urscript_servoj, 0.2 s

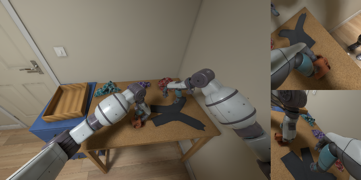R joints 37 47 -12 115 60 -80 -5, 634 -303 994, 0 -1 -100, 82 57 0, 55, tips 21 20 153, 30 96 155, 6 96 154. L joints 60 15 -58 96 50 -97 -27, 583 -72 858, 0 43 -90, -1 90 43, 5, tips 23 -48 151, 30 -74 154, 6 -73 153. Torso joints 523. Base. Head -6 41. Camera 167 -8 1505, 75 -8 -66, -10 -99 0
servoj([0.6400, 0.8288, -0.2119, 2.0138, 1.0385, -1.3903, -0.0805]) # right
rq_move(137) # right
set_thumb([0.021, 0.020, 0.153]) # right
set_index([0.030, 0.096, 0.155]) # right
set_middle([0.006, 0.096, 0.154]) # right
servoj([1.0454, 0.2549, -1.0085, 1.6833, 0.8792, -1.6873, -0.4699]) # left
rq_move(244) # left
set_thumb([0.023, -0.048, 0.151]) # left
set_index([0.030, -0.074, 0.154]) # left
set_middle([0.006, -0.073, 0.153]) # left
set_torso([0.523])
set_base([0.000, 0.000, 0.0000])
set_head([-0.1009, 0.7203])

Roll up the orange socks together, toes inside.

servoj([0.6385, 0.8284, -0.2113, 2.0134, 1.0392, -1.3888, -0.0810]) # right
rq_move(136) # right
set_index([0.030, 0.095, 0.155]) # right
servoj([1.1201, 0.2049, -1.1321, 1.6101, 0.8716, -1.7192, -0.4538]) # left
rq_move(255) # left
set_thumb([0.025, -0.065, 0.145]) # left
set_index([0.030, -0.059, 0.149]) # left
set_middle([0.006, -0.067, 0.151]) # left
